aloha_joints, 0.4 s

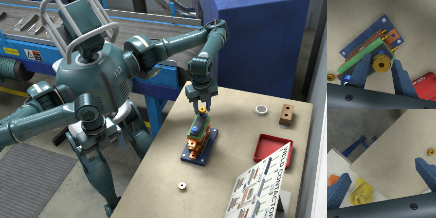R joints 127 42 -99 107 -59 97 -115, 385 -158 277, 0 0 -100, 0 100 0, 110. L joints 108 67 -92 125 -76 98 -143, 355 265 173, 0 0 -100, 36 93 0, 37. Torso joints 366. Base. Camera 1063 -327 1076, -62 37 -69, 59 80 -11
[1.885, 1.173, -1.603, 2.173, -1.322, 1.711, -2.491, 0.33, 2.218, 0.728, -1.725, 1.873, -1.029, 1.698, -1.999, 1.00, 0.366, 0.000, 0.000, 0.000]

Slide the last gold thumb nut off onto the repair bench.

[1.869, 1.173, -1.585, 2.173, -1.325, 1.717, -2.672, 0.00, 2.218, 0.727, -1.725, 1.873, -1.029, 1.698, -1.998, 1.00, 0.366, 0.000, 0.000, 0.000]
